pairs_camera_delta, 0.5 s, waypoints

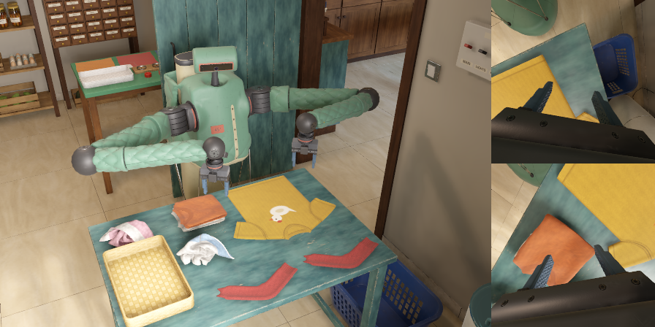R -121 116 2004, 1 84 54, 98 10 -17, 78. L 259 3 2191, 1 84 54, 98 9 -15, 75. Base. Camera 1282, -1 -84 -54

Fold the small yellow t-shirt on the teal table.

R: position x=+20 y=-21 z=+55 rotation rx=+0.0 ry=+16.3 rz=+10.6 grip=-12 | L: position x=-39 y=+7 z=+18 rotation rx=+0.3 ry=+16.3 rz=+10.2 grip=-11
